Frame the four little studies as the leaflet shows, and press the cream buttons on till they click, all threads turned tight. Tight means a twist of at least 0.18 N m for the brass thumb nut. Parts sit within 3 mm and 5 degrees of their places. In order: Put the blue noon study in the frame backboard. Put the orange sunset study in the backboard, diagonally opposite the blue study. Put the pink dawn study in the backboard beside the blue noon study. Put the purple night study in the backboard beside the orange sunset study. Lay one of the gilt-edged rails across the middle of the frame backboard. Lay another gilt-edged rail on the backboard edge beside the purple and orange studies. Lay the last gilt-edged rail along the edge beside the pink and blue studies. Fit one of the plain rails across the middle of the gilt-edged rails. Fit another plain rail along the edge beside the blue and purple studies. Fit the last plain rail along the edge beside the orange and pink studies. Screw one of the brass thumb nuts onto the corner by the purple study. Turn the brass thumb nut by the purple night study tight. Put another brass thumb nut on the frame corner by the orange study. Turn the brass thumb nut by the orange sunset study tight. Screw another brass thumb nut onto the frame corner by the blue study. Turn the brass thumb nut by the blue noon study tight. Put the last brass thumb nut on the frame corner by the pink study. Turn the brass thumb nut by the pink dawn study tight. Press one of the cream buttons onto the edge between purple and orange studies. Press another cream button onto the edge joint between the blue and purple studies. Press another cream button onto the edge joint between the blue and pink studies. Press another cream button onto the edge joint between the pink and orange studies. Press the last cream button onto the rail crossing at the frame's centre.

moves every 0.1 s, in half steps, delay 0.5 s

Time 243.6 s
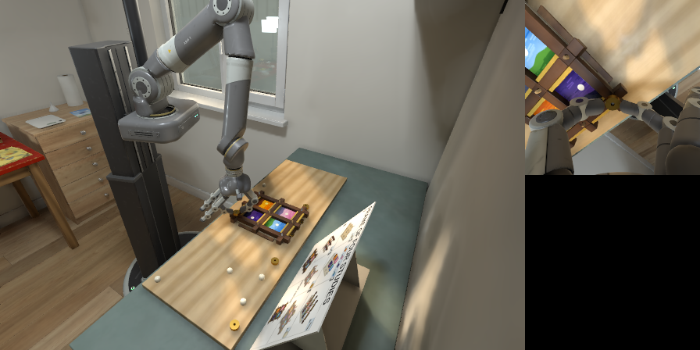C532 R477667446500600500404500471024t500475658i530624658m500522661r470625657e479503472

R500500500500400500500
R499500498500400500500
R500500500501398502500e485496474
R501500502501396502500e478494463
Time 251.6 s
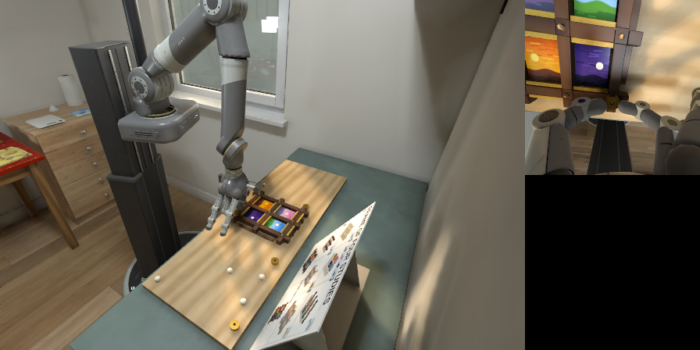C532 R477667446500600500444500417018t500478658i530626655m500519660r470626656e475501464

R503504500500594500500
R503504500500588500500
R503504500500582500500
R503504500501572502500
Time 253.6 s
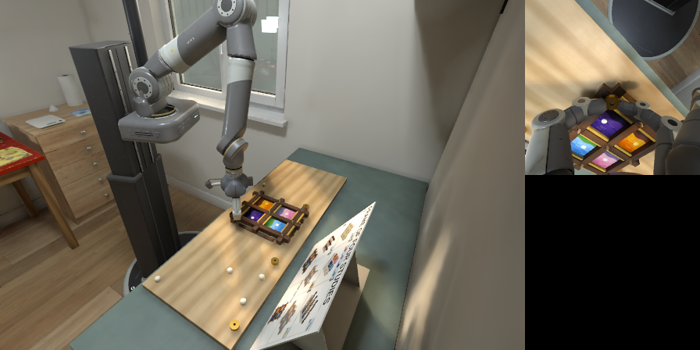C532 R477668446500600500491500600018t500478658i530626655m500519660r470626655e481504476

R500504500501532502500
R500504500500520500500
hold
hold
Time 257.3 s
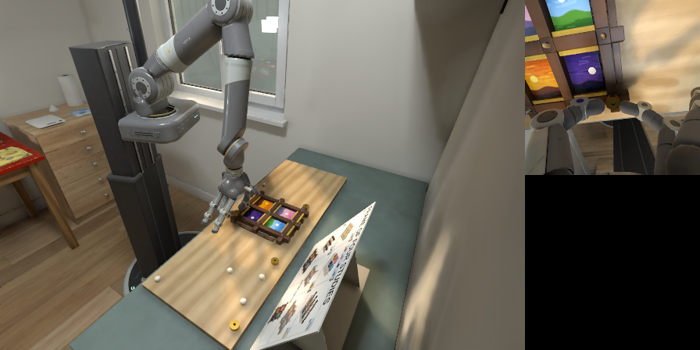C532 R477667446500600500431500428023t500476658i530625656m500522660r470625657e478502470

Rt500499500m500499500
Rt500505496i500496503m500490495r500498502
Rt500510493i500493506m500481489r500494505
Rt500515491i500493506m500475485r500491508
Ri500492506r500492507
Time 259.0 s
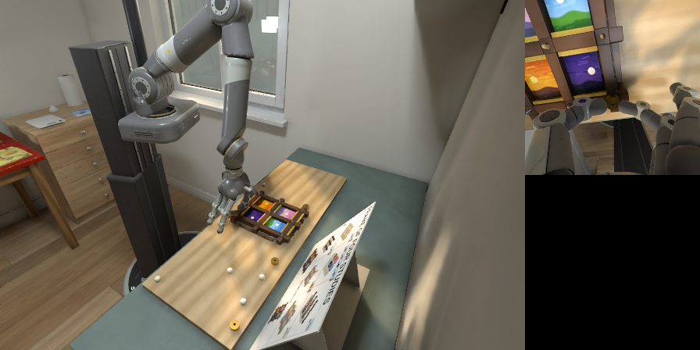C532 R477667446500600500430500428017t500479658i530601673m500520661r470604673e478502470

Ri500514490r500506496
Ri500513490r500506496
Ri500511491
Ri500507494r500505496
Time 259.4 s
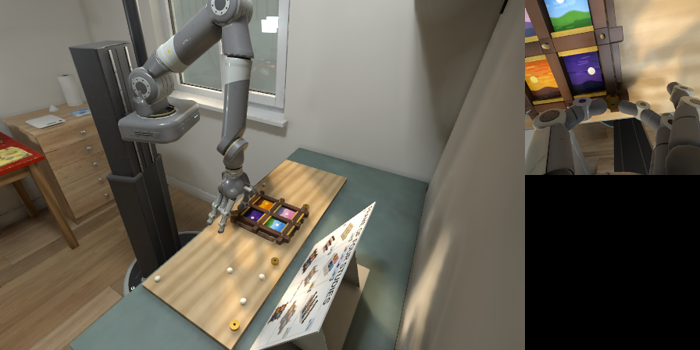C532 R477667446500600500431500428017t500479658i530603672m500520661r470605672e478502470

Rr500505496
hold
hold
R501502502500528500500
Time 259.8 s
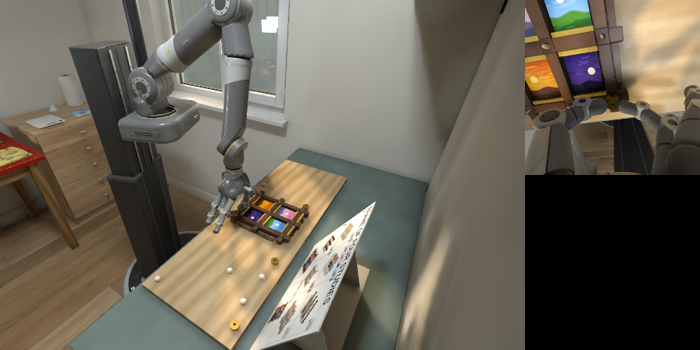C532 R477667446500600500431500428017t500479658i530621660m500520661r470610669e478502470

R501502502500556500500
R501502502500570500500
R501504502500576500500
R501504502500570500500
R501504502500560500500
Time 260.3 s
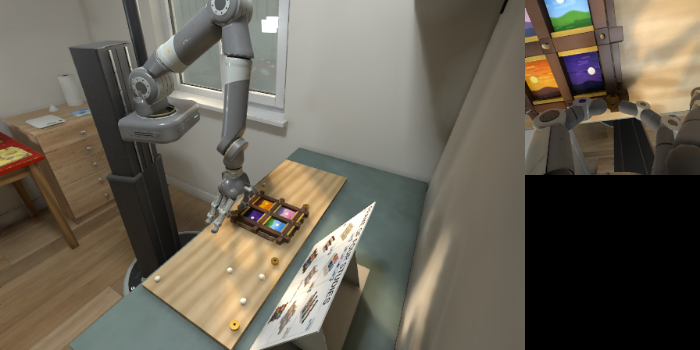C532 R477667446500600500431500428017t500479658i530625656m500520661r470611668e478502470

R501504502500548500500
R501504502500538500500
R501504502500524500500
hold
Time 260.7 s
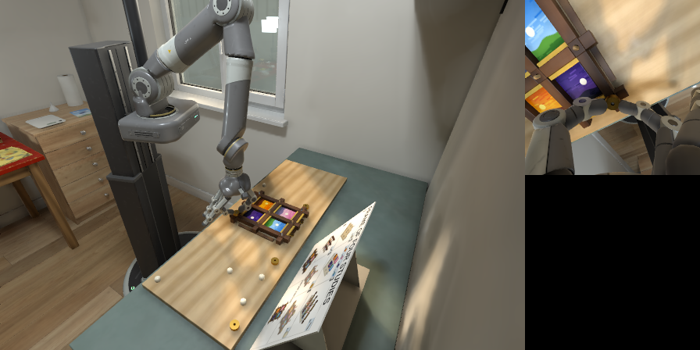C532 R477667446500600500405500468017t500479658i530625656m500520660r470612668e479503472

Rr500506496
hold
R502506499500506500500r500505496
R502506499500518500500r500507494
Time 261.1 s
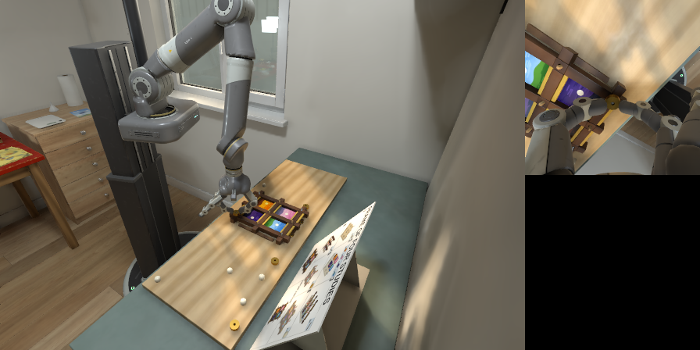C532 R477667446500600500400500503018t500479659i530625656m500520661r470612668e480503473

R502504499500532500500r500508493
R503504500500540500500r500508493
R503504500500538500500
R502504499500524500500
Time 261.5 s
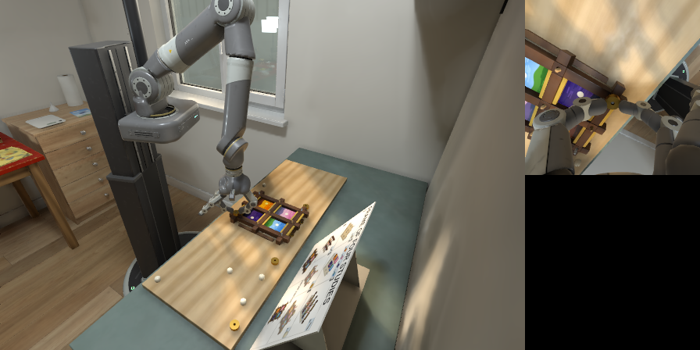C532 R477667446500600500400500506018t500479659i530625656m500520661r470615665e480503473

R502504499
hold
hold
R502504499500518500500
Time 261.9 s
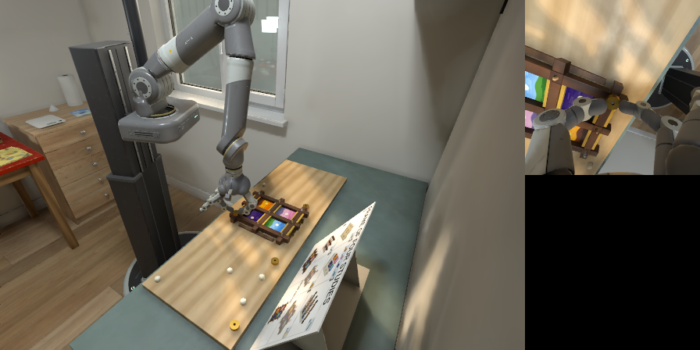C532 R477667446500600500403500524018t500479659i530625656m500520660r470624658e480503474

R502504499500532500500
R503504500500538500500
R503504500500538500500
R502504499500524500500
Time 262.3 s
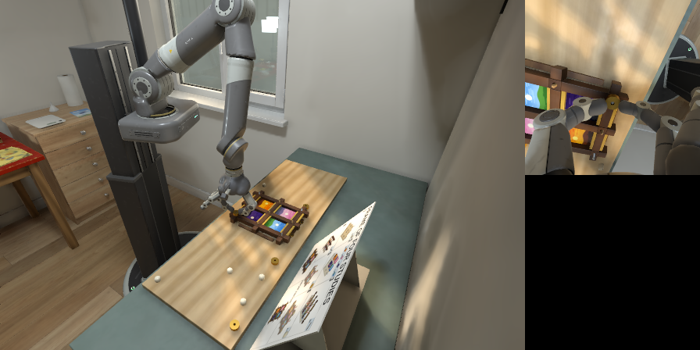C532 R477667446500600500406500534017t500479659i530625656m500520660r470626656e480503474

R502504499500510500500
hold
hold
R502504499500518500500
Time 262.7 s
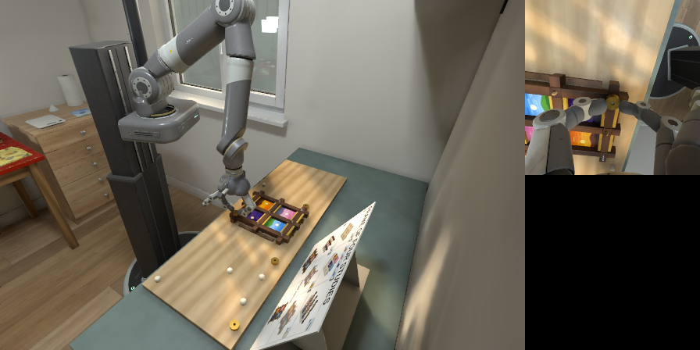C532 R477667446500600500413500550018t500479659i530625656m500520660r470626656e480504474

R502504499500534500500
R500504497500540500500
R500504497500536500500
R500504497500524500500
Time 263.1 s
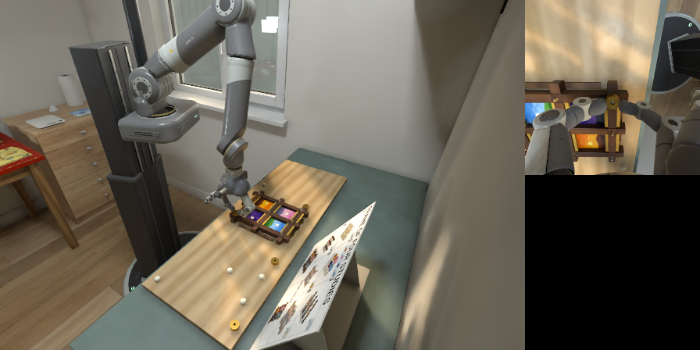C532 R477667446500600500418500558018t500479659i530625656m500520660r470626656e480504475

hold
hold
R500504497500518500500
R500504497500532500500
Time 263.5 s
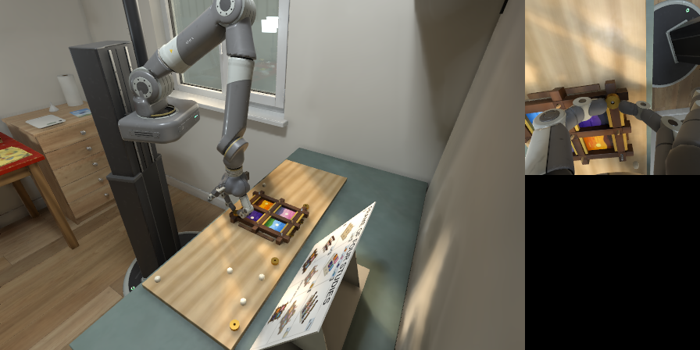C532 R477667446500600500431500572017t500479659i530625656m500520660r470626656e480504475

R500504497500538500500
R500504497500538500500
R499504498500526500500
hold
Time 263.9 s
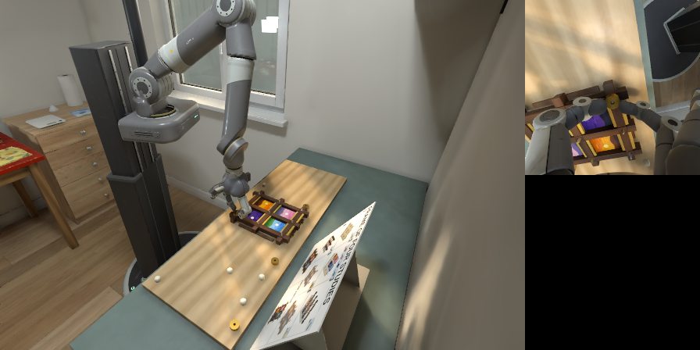C532 R477667446500600500438500578017t500479659i530625656m500520660r470626656e481504475

hold
hold
R499504498501530502500
R499504498501556502500
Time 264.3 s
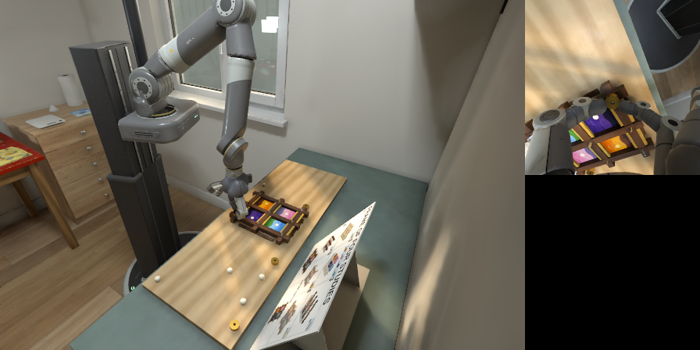C532 R477667446500600500458500591018t500479659i530625656m500520660r470626656e481504476

R497504497500566500500
R499504498500562500500
R499504498500540500500
hold
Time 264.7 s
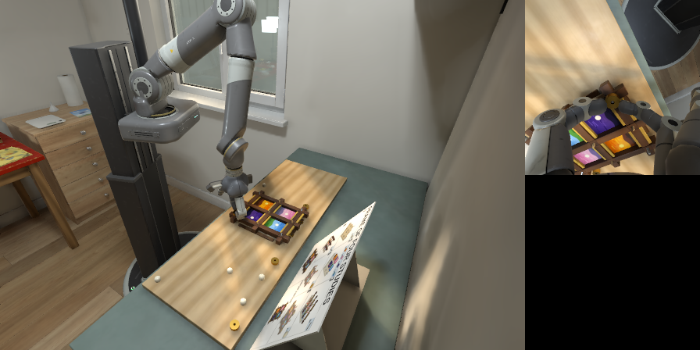C532 R477667446501600500462501592018t500479659i530625656m500520660r470626656e481504476

hold
hold
R499504498500518500500
R499504498500534500500
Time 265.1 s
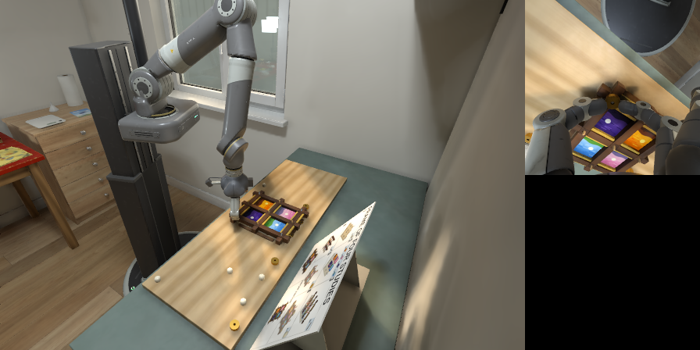C532 R477667446500600500503500600018t500479659i530625656m500520660r470626656e481504476

R500504500501540502500
R497504500501538502500
R497504500500524500500
hold
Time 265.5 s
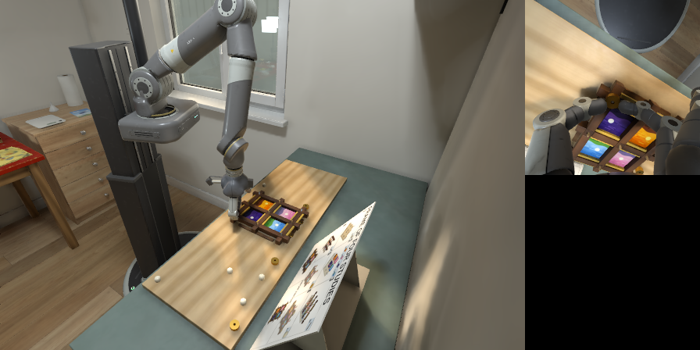C532 R477667446500600500509500600018t500479659i530625656m500520660r470626656e481504477

hold
Rt500512493m500480489
Rt500504498m500493497
Rt500499500m500501500
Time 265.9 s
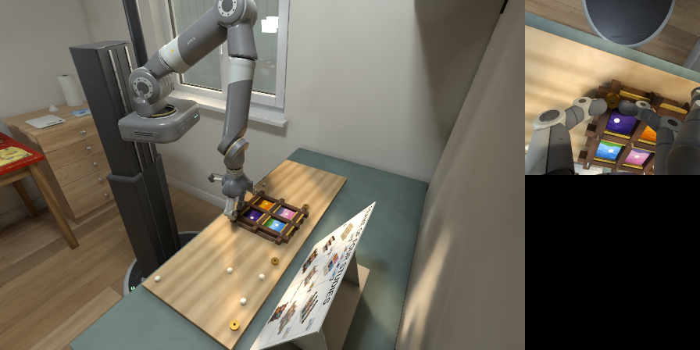C532 R477667446500600500534500594017t500479659i530625656m500519660r470626656e481504477

Rt500498500m500502500
Rt500496500m500504500
hold
Rm500502500
hold
Ri500500501m500499500r500499501
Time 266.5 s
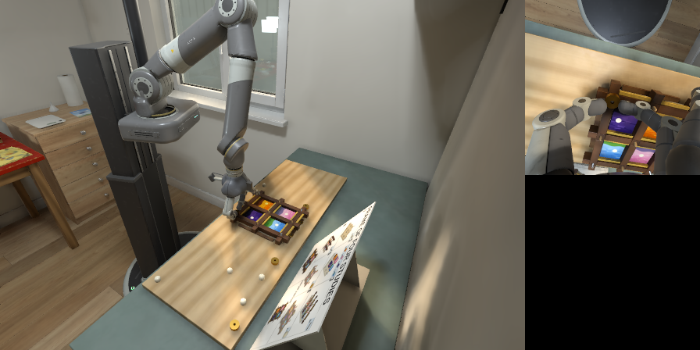C532 R477668446500600500537500593018t500479658i530625656m500519660r470626656e481504477

Rt500500499
R500500500500496500500
R500500500500472500500
R500500500500444500500
R500500500500424500500
R500500500500412500500
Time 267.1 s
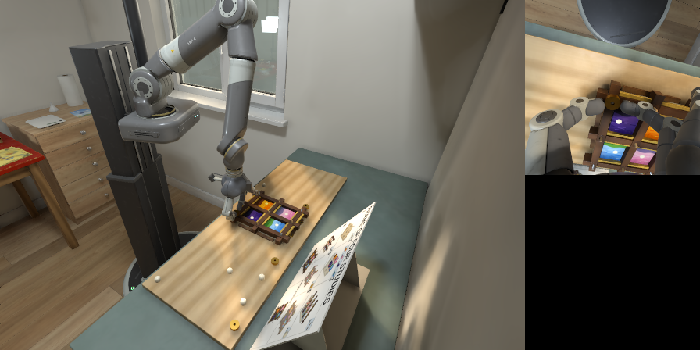C532 R477668446500600500538500593025t500475658i530626656m500523660r470626656e482505477

R500498500500406500500e494494487
R500498500500404500500
R499500498500404500500
R500500500500404500500
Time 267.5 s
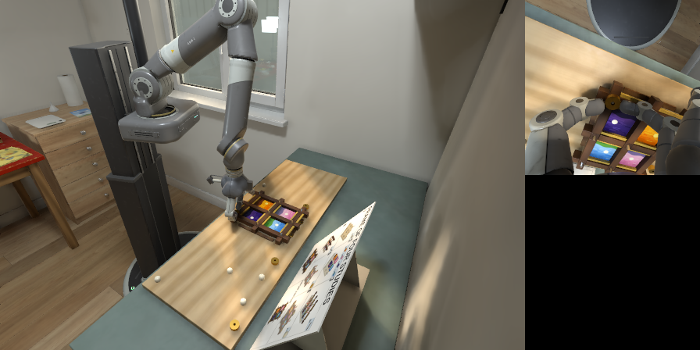C532 R477668446500600500516500599024t500475658i530625656m500522660r470625656e482505477

R501500502500404500500
R500500500500406500500
R500500500500406500500e492496485
R500498500500404500500
